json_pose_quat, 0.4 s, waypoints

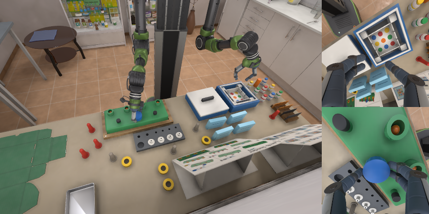R 553 -272 90, 0 0 -100, -96 28 0, 53, tips 0 -35 145, 12 36 147, -12 35 147. L 396 390 217, 0 0 -100, 37 93 0, 44, tips 0 31 145, 12 -30 147, -12 -30 147. Base. Camera 1077 -209 814, -62 9 -78, 9 99 4
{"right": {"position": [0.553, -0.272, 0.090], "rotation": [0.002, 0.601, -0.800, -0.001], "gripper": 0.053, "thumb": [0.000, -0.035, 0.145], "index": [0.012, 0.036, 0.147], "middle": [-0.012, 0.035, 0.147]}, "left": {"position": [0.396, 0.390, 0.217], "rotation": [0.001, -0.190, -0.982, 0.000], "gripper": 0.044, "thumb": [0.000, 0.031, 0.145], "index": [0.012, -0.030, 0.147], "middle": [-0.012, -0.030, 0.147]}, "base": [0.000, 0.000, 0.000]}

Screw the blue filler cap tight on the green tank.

{"right": {"position": [0.552, -0.272, 0.089], "rotation": [0.002, 0.379, -0.925, -0.001], "gripper": 0.035, "thumb": [0.000, -0.018, 0.141], "index": [0.012, 0.021, 0.144], "middle": [-0.012, 0.021, 0.144]}, "left": {"position": [0.397, 0.390, 0.217], "index": [0.012, -0.031, 0.147], "middle": [-0.012, -0.031, 0.147]}}
